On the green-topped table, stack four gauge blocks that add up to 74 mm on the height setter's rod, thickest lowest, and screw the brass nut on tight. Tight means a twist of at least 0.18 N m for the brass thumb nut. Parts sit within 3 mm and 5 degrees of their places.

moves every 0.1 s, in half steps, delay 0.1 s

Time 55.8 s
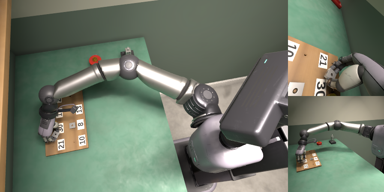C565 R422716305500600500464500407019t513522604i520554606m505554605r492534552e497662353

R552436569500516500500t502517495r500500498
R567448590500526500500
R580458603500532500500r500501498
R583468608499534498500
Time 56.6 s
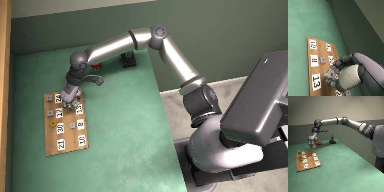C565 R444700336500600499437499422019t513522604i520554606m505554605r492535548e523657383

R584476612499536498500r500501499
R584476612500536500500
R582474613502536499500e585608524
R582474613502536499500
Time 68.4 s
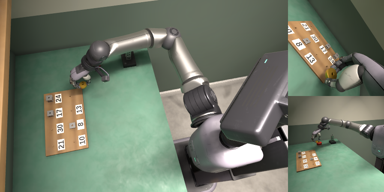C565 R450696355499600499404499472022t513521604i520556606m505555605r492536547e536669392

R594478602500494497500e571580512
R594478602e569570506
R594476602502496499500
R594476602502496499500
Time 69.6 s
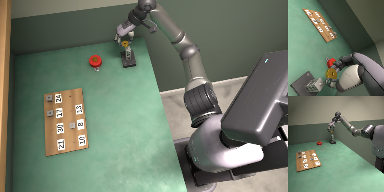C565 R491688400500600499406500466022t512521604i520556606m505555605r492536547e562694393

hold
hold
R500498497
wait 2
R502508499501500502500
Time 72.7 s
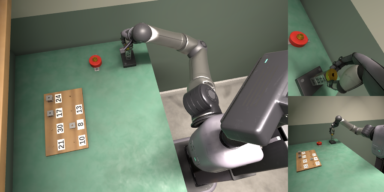C565 R492696403501600500457501590022t506521604i521554605m508556605r492537547e568687395

R491500502500526503500t501496500i500504500m501503500e488460504
R478498511498498501500t503496500i499507500m499504499r500499503e494476502
R468498521500482500500t504498500m498504499r500499504e494482502
R465498524500476500500t505500501i499503500m497502500r500499505
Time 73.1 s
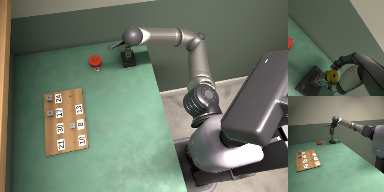C565 R491696403500600500483500599030t507517604i521559605m509560605r492536548e565679396

R472498529500474500500t505503500r500499504
R481498532501474502500t505506500r500499504
R495498534501474502500t503507500
R509498528501474502500
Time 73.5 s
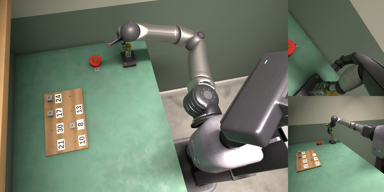C565 R486696407500600499470501595034t513515604i520562605m506562605r492534554e564678396

R518498521500474500500t500503500
R526500511500474500500t499500500
R529500498500474500500t497498500
R530500487500474500500t495496500
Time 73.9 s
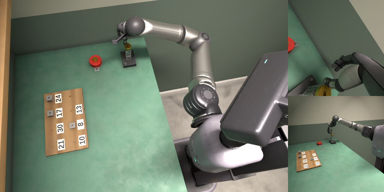C565 R488696412500600499456500590029t517521604i520562605m506562605r492534555e570679396

R526500475500474500500t495494500
R518500464500472500500t495490501
R506500458502472499500t498488501
R492500453502472499500t501487502
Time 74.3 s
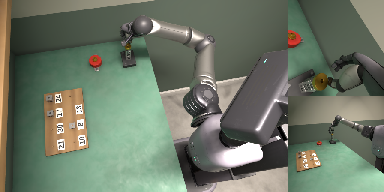C565 R492696410500600499443500582025t510525603i520562605m506562605r492534555e576681395

R480500457500474500500t503489501
R468500464500474500500t506493501
R462500476500474500500t507498501
R460500490500474500500t504503500
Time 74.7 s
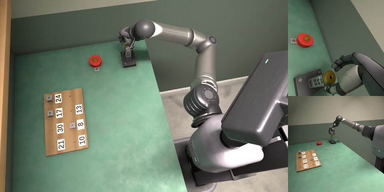C565 R491696404500600500431500573039t510510604i520562605m506562605r492534555e576682394

R464500502500474500500t502505500
R470498513500474500500t500506500
R478498521500474500500t499506500
R488498527500474500500t498505499
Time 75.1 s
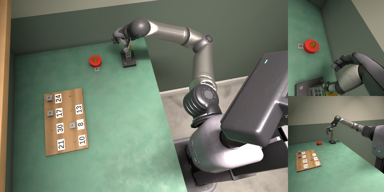C565 R484696403500600500421500562037t514513605i520562605m506562605r492534555e573681395

R500498527500474500500t498504499
R514500525501474502500t496503499
R525500516500474503500t496501500
R532500506500476500500
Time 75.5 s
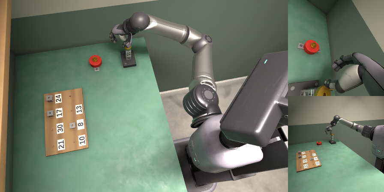C565 R483696408500600500413500549030t514519604i520562605m506562605r492534555e573682395

R534500495500474500500t497496501
R532500483500474500500t497494501
R527500470500474500500t499491501
R519500458500474500500t501490501
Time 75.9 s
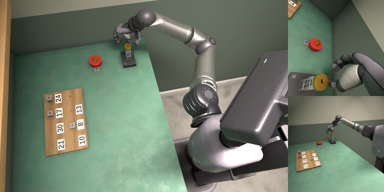C565 R488696408500600500407500536025t510524603i520562605m506562605r492534555e578684394

R505498454500474500500t504490501
R491498452500474500500t507492501
R480498457500474500500t509497501
R469500466499474498500t509501501
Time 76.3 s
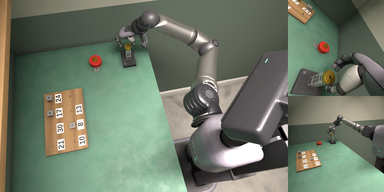C565 R491696404500600500403500524037t506513604i520562605m506562605r492534555e580685393

R464500479499474498500t507505501
R462500493500474500500t502506500
R468500504500474500500t498506500
R475498514500474500500t497504499
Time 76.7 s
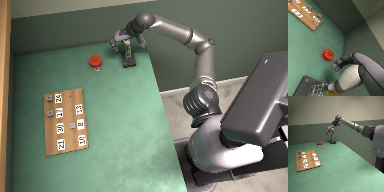C565 R485697399500600500400500507036t516513605i520562605m506562605r492534555e576684394

R486500521500474500500t496503499
R496500528500474500500
R509500526500474500500t497500500
R521500522500474500500t496498500
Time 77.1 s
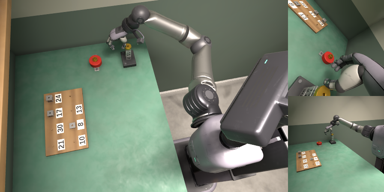C565 R482696402500600500400500492030t515519604i520562605m506562605r492534555e572683395

R531500514500474500500
R537500502500474500500t497494501
R538500491500474500500t499493501
R538500477500474500500t501491501
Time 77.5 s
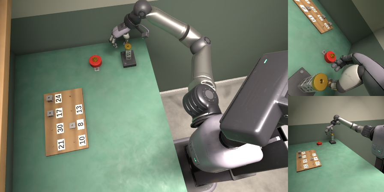C565 R485697405500600500402500479027t511522603i520562605m506562605r492534555e572684395

R528500474500480500500t503492501
R518498477t506494501
R508498484500494500500t507498501
Rt508501500
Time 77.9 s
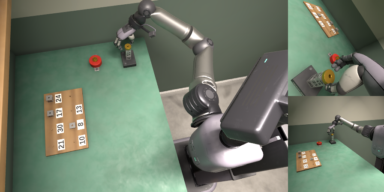C565 R490697402500600500406500466037t507512604i520562605m506562605r492534555e575685394

Rt507503500
Rt506505500
Rt505506500
R499498488t504507500
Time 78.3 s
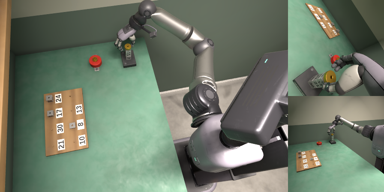C565 R491697402500600500406500465039t513511605i520562605m506562605r492534555e575685394

R496498475t503508500
R490498467t502508499
R481498464t502509499
R470498470t501510499
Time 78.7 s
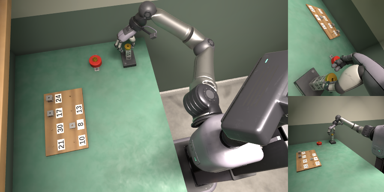C565 R491697399500600500406500465037t515512605i520562605m506562605r492534555e576686394

R461500482t499510499
R460500497t497507499
R467500512t497499500
R478498524t497496500
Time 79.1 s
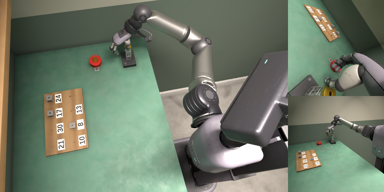C565 R485697396500600500406500465028t515522604i520562605m506562605r492534555e572684395

R488498531t498495500
R500500533
R514500532t499496501
R527500522
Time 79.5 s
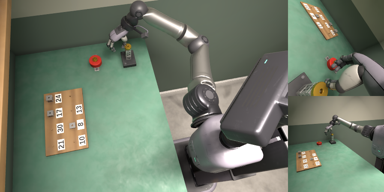C565 R483697401500600499406500465029t513520604i520562605m506562605r492534555e569683395

R537500512t499494501
R539500498t500492501e527518492
R538500484t502490501
R530498470t504490501
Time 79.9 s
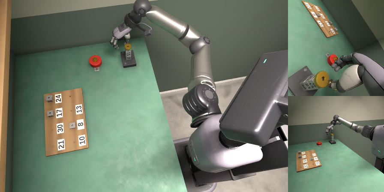C565 R487697404500600500406500465028t509521604i520562605m506562605r492534555e572684395

R519498458t507493501
R502498456t509498501
R484498459t509503500
R473500470t507506500
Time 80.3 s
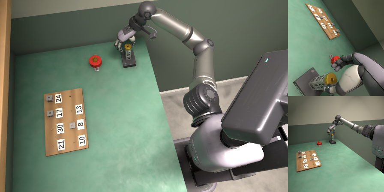C565 R491697400500600500406500465041t511508605i520562605m506562605r492534555e575686394

R465500484t503506500
R463500498t500506500
R466500511t497504500
R474498525t495503499
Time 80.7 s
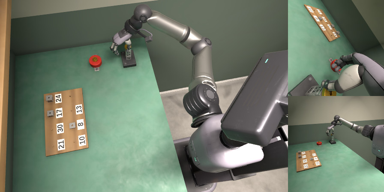C565 R486697396500600499406500465035t518514605i520562605m506562605r492534555e572685395

R485500534t495502499
R502500536t494500500
R515500534t495498500
R527498522t496496500
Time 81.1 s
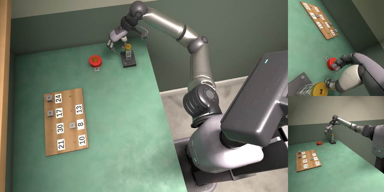C565 R482697401500600499406500465029t514520604i520562605m506562605r492534555e569683395

R537498512t497494501
R540500497t499493501
R537500482t501493501
R527498470t503493501
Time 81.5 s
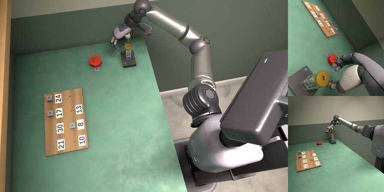C565 R486697404500600500406500465029t509521604i520562605m506562605r492534555e572684395

R516498461t506495501
R500498457t508499501
R486498458t510503501
R473500468t508507500
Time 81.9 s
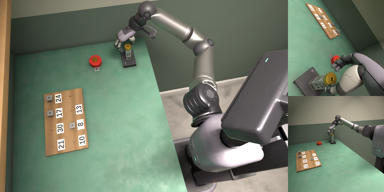C565 R491697400500600500406500465041t508509605i520562605m506562605r492534555e576686394

R463500480t506510500
R459500496t502511499
R463500510t499508499
R474500522t497505499
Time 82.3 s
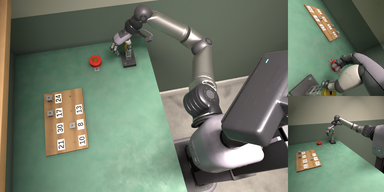C565 R486697396500600500406500465034t518515605i520562605m506562605r492534555e572684395

R486498531t496500500
R502498533t496498500
R516498531t497497500
R527500522t497496500
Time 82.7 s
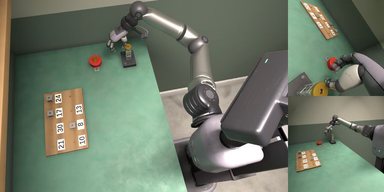C565 R482697401500600499406500465029t514521604i520562605m506562605r492534555e569683395

R537500512t497493501
R540500500t499491501
R538500484t501490502e527520492
R530498477t504491501
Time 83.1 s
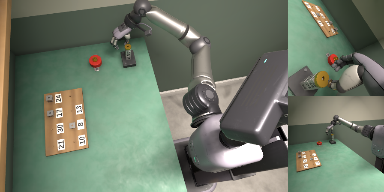C565 R487697404500600500406500465028t508521603i520562605m506562605r492534555e572684395

Rt507494501
R508498487t508498501
Rt507502501
Rt504504500
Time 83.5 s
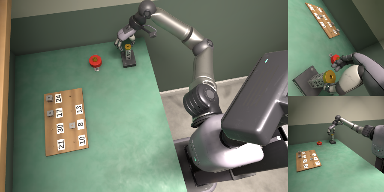C565 R491697402500600500406500465039t512510605i520562605m506562605r492534555e575686394

Rt503505500
R498498494t502506499
R498498481t501506499
R496498471t500507499
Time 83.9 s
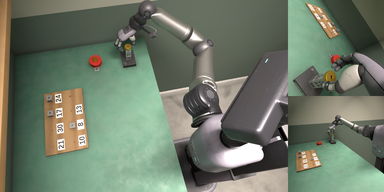C565 R491697402500600500406500465038t515512605i520562605m506562605r492534555e575686394

R488498464t500508499
R476498465t500509499
R465498476t500510499
R459500488
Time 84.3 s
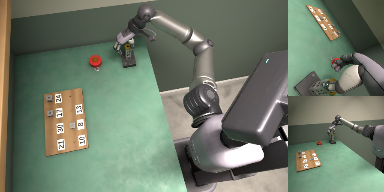C565 R489697397500600500406500465035t515514605i520562605m506562605r492534555e575686394

R460500507t498507499
R469500518t498500500
R482498529t498496500
R494498532t499495501
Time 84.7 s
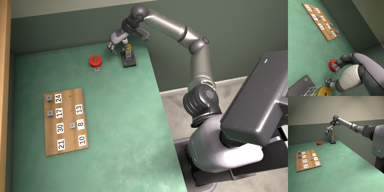C565 R484697397500600499406500465028t514522604i520562605m506562605r492534555e570684395

R507500532
R522500529
R532500519t499495501
R540500507t499493501
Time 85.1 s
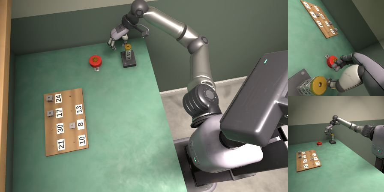C565 R484697403500600500406500465027t512522604i520562605m506562605r492534555e569684395

R540500490t501491501
R536498478t503491501
R523498478
Rt508497500
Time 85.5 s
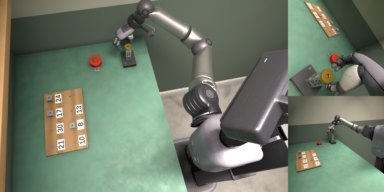C565 R489697404500600500406500465034t507515604i520562605m506562605r492534555e574685394

hold
Rt505503500
Rt503504500
Rt501501500m500499500
R503498498t499501500i500496500m500495500
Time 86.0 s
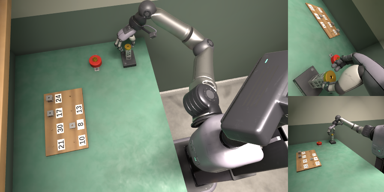C565 R491697402500600500406500465038t515511605i520562605m506562605r492534555e575686394

R509498498t498501500
R511498502i500496500m500495500
Ri500496500m500496500
R503500500502530499500t500507499i500498500m500498499
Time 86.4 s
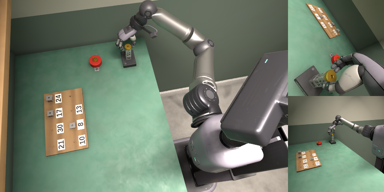C565 R492697402500600500406500465033t513512605i520558605m506558605r492534555e576686394

R500500500502578499500t501520496i499492498m499492497r500500498e531502492
R500498497502620499500t499506500i500498500m499500500r500499500
R500496497500644500500t500503500m500499500
R499496496501652502500t503516496i499492498m500492497r500500499e501472504
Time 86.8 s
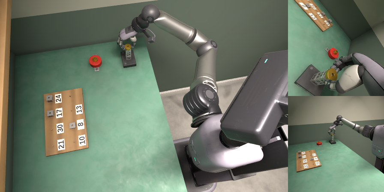C565 R492697402501600500400501498023t512519604i520555605m505555605r492534554e580686393

R498498497502656503500t505530489i498485495m500484493r500500498
R499498498502658503500t505533486i498483493m499481491r500500497
R499496498502658503500t504531487i497483493m499480491
R499496498502640503500t504528489i497485495m498481492r500500498e409456518
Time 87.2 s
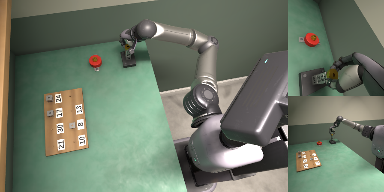C565 R492698402502600499434502575020t512522604i520553605m506556605r492533553e577681394

R500496497504610502500t505525491i497487496m497484494r500500498e422452513
R502496496503584500500t508521493i498490497m495486495r500500498
R502496496502568499500t508516496i499493498m498489496r500500498e459434498
R502496496500562500500t508511497i499495498m499490496r500501498e466418495
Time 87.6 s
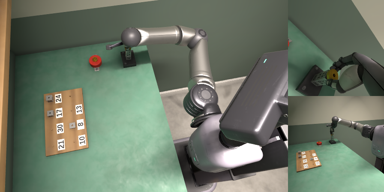C565 R492697403500600500496500600020t510522604i520552605m506556606r492533551e565674396

R501496494500552500500t507507499i499497499m499493498r500501498e472424493
R501496494500534500500t506505499i499497499
Ri499497499r500501499
Rt503507499i499496499m499489496
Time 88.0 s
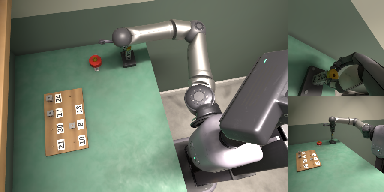C565 R492697403500600501526500597021t514521604i520553605m505557606r492534548e560662396

Rt501510498i499494498m500487495r500501499
Rt500513497i499493498m500486494r500501499
Rt499510497i499494498m499488495
Rt499503499i499498499m499496498
R504498492497494500500t500499500i500501500m499501500r500499501
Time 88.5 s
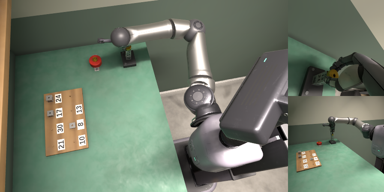C565 R492697403500600501528499596019t517523604i520552605m506557606r492536547e559662396

R504496492497456500500t500497500i500503500m500502500e542480496
R504496495497408500500t500496500i500503500m500503500
R505496496499370498500t500495500i500504500m500503500
R503498498500352500500t496502501i499500500m500498499r500499508
